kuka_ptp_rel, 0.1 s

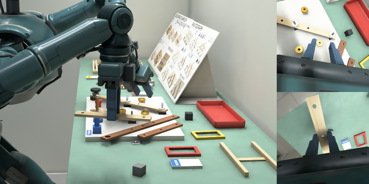R joints 107 91 -82 120 -77 113 -133, 307 -412 139, -1 -1 -100, 25 97 -1, 24. L joints 118 -9 -113 94 95 -99 -32, 421 4 80, 41 54 -73, 81 -59 1, 35. Torso joints 243. Base. Camera 260 -1401 442, 10 96 -25, 100 -10 2

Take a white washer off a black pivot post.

R: PTP_REL {A1 0.01, A2 -0.04, A3 0.01, A4 -0.05, A5 0.01, A6 0.03, A7 -0.01}
R: GRIP(18.6)
L: PTP_REL {A1 0.71, A2 2.11, A3 -1.65, A4 7.02, A5 -7.83, A6 3.33, A7 -2.16}
